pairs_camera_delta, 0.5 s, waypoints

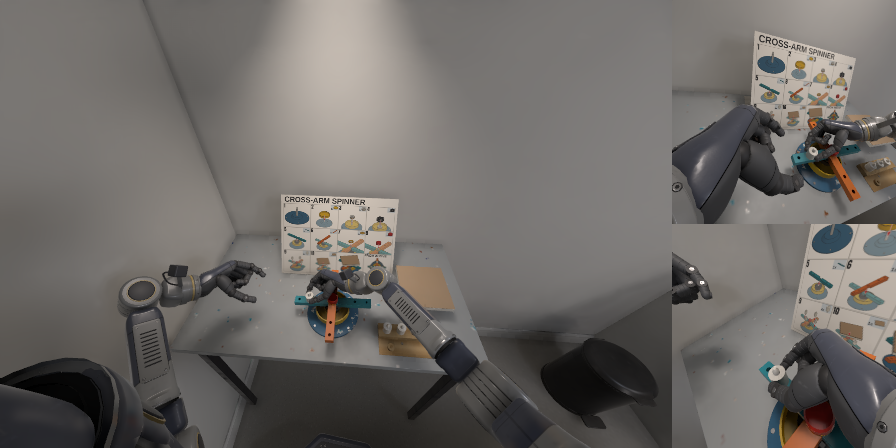R -77 226 703, -69 70 18, -43 -59 68, 9, tips 19 29 124, 16 62 125, 6 45 62, -10 43 55, -22 41 51. L -214 166 602, 80 48 34, -7 65 -76, 41, tips 15 -8 125, 15 -85 126, 6 -43 74, -10 -41 66, -21 -39 60. Base. Camera 711, 0 -76 -65

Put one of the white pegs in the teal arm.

R: position x=+0 y=-1 z=-3 rotation rx=-0.5 ry=+0.4 rz=-0.9 grip=-9 thumb thumb_x=-1 thumb_y=+16 thumb_z=-5 index index_x=+2 index_y=-15 index_z=-5 ring ring_x=+0 ring_y=+0 ring_z=+0 little little_x=+0 little_y=+0 little_z=+0 | L: position x=+0 y=-1 z=+1 rotation rx=-0.1 ry=+0.0 rz=+0.0 thumb thumb_x=+0 thumb_y=+0 thumb_z=+0 index index_x=+0 index_y=+0 index_z=+0 middle middle_x=+0 middle_y=+0 middle_z=+0 ring ring_x=+0 ring_y=+0 ring_z=+0 little little_x=+0 little_y=+0 little_z=+0 | base forward=+0 left=+0 turn_left=+0.0
